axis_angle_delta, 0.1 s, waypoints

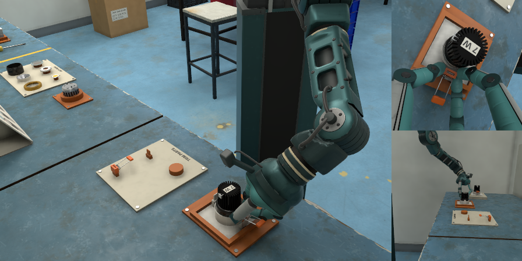R 387 -172 44, -39 -29 -87, -60 80 0, 13, tips 0 -28 153, 8 4 153, -7 4 152. Base. Camera 889 -272 555, -84 1 -54, 5 100 -5

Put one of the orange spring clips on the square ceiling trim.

position: 0.0 0.0 0.0; rotation: 0.05 -0.94 -0.35 0.8; gripper: 1.9; thumb: 0.0 -0.3 -0.1; index: 0.3 0.1 0.0; middle: -0.3 0.1 0.0
base: 0.1 0.0 0.0
